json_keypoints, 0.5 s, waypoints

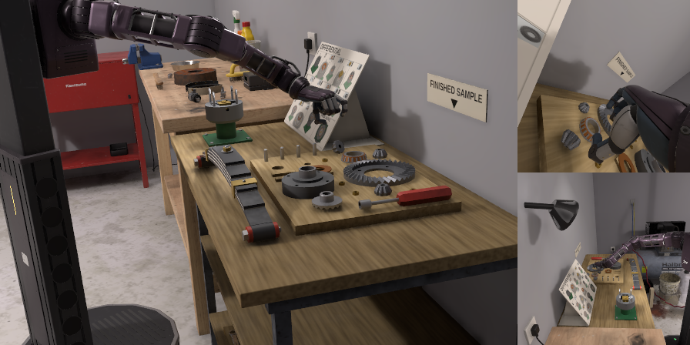R 539 -559 113, 12 -38 -92, 28 -88 40, 31, tips 13 9 91, 13 69 91, 5 36 62, -8 34 55, -18 33 50. Base. Camera -633 -1734 514, 58 75 -31, 78 -63 -7
{"arm": {"points": [525.1, -513.6, 223.1, 532.3, -536.7, 102.9, 546.4, -581.1, 123.0], "thumb": [12.8, 9.3, 91.0], "index": [13.1, 68.9, 91.0], "middle": [5.4, 36.4, 62.5], "ring": [-8.3, 33.7, 55.1], "little": [-18.1, 33.1, 49.6]}, "base": [0.0, 0.0, 0.000]}

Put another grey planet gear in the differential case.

{"arm": {"points": [525.0, -513.6, 223.2, 532.2, -536.7, 102.9, 546.3, -581.1, 123.1], "thumb": [11.9, 10.0, 91.0], "index": [13.0, 68.9, 90.9], "middle": [5.5, 36.9, 61.8], "ring": [-8.3, 34.0, 55.1], "little": [-17.7, 33.3, 48.9]}, "base": [43.3, 67.2, -0.079]}
